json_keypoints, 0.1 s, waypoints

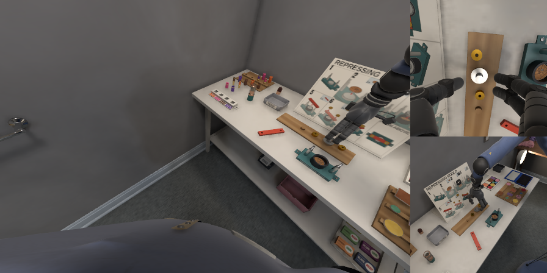R 674 -449 67, 0 0 -100, -80 60 0, 60, tips 0 -42 168, 15 40 169, -15 41 169. Base. Camera 129 13 547, 61 18 -77, 27 -96 -1
{"arm": {"points": [674.0, -449.5, 187.0, 706.0, -473.2, 67.1, 642.3, -425.6, 67.0], "thumb": [0.0, -41.7, 167.9], "index": [15.2, 40.0, 169.1], "middle": [-15.2, 40.7, 169.2]}, "base": [0.0, 0.0, 0.000]}

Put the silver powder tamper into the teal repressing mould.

{"arm": {"points": [671.9, -449.9, 183.0, 704.5, -474.1, 63.1, 640.0, -425.7, 62.9], "thumb": [0.0, -41.9, 168.0], "index": [15.2, 40.3, 169.2], "middle": [-15.2, 41.0, 169.2]}, "base": [0.1, 0.0, 0.000]}
